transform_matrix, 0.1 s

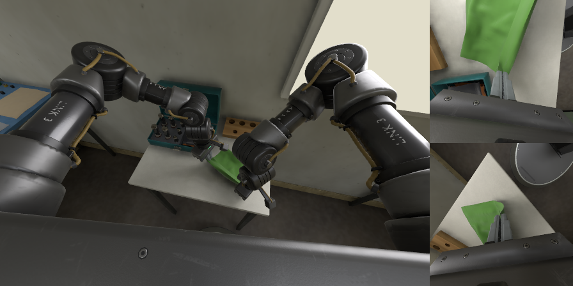R 337 -99 93, 13 -3 -99, -77 63 -13, 2. L 464 61 92, 7 -13 -99, -85 51 -12, 1. Base. Head 5 55. Camera 122 6 692, 57 5 -82, 9 -100 0
right matrix: -0.629 -0.766 0.134 0.337 -0.776 0.630 -0.033 -0.099 -0.059 -0.125 -0.990 0.093; gripper: 0.002
left matrix: -0.523 -0.850 0.065 0.464 -0.849 0.513 -0.125 0.061 0.073 -0.121 -0.990 0.092; gripper: 0.001
base: 0.000 0.000 0.000
head: 0.086 0.959

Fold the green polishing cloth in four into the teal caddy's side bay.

right matrix: -0.629 -0.767 0.123 0.329 -0.775 0.632 -0.023 -0.092 -0.060 -0.110 -0.992 0.083; gripper: 0.003
left matrix: -0.523 -0.851 0.054 0.457 -0.849 0.515 -0.117 0.067 0.072 -0.107 -0.992 0.082; gripper: 0.003
head: 0.087 0.959
